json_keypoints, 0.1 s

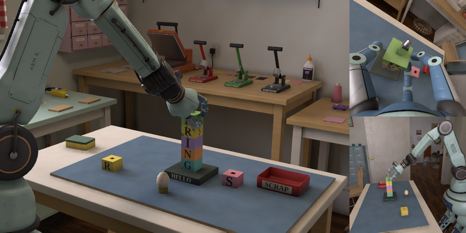R 555 -161 203, 79 -6 -61, -7 -100 0, 49, tips 0 -66 147, 14 8 147, -13 7 147. Base. Camera -663 -801 586, 83 49 -27, 51 -86 1
{"arm": {"points": [459.8, -154.6, 276.0, 557.1, -127.2, 202.9, 552.4, -195.5, 203.2], "thumb": [0.0, -65.8, 146.6], "index": [13.7, 8.1, 146.9], "middle": [-13.1, 7.4, 147.0]}, "base": [0.0, 0.0, 0.000]}

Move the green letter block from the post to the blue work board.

{"arm": {"points": [459.4, -154.6, 276.4, 556.7, -128.3, 203.4, 552.2, -194.3, 203.7], "thumb": [0.0, -60.7, 147.1], "index": [12.7, 7.1, 146.9], "middle": [-11.7, 6.9, 147.0]}, "base": [0.1, 0.2, 0.000]}
